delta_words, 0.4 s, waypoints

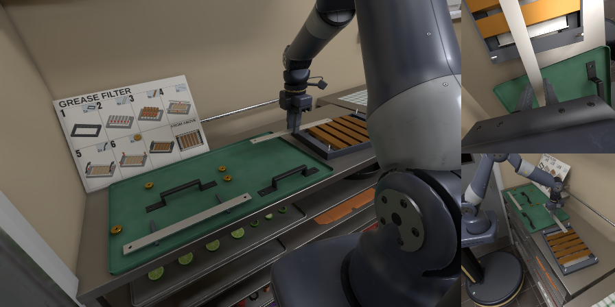R 180 333 672, -1 100 0, 37 0 -93, 23. Base. Camera 417, -5 52 85, 99 10 0

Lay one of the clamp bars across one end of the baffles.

R right 113 down 1 away 96 cw 2 close 11 B500500500
